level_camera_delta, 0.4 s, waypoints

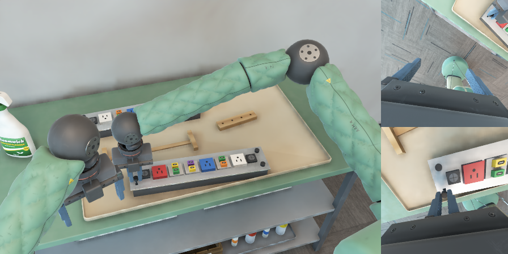R -158 918 715, 0 100 0, 98 0 20, 14. L -199 691 458, 0 100 0, 83 0 55, 110. Camera 1004, 1 70 71, 100 -1 0

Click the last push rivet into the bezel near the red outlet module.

R500510500500499500486 L500500500500500500500
